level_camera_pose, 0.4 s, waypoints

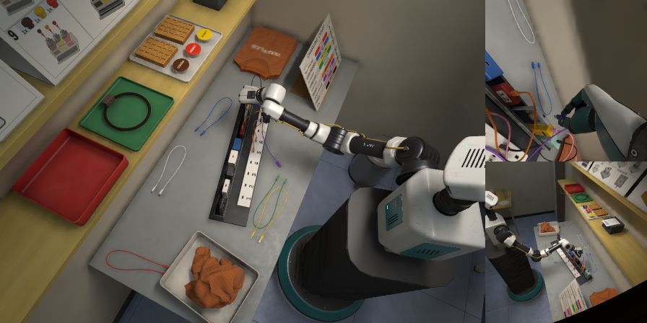R 43 1145 887, 0 87 49, -99 -6 11, 0, tips 15 38 125, 16 55 126, 7 44 66, -10 42 59, -21 41 53. Base. Camera 1352, 2 89 45, 100 -2 0
R511786472500587549401494511000t500500500i500500500m500500500r500500500l500500500 B500500500

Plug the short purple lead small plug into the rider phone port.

R511789471501586551402491516000t501514495i502487495m500500499r500500499l500500499
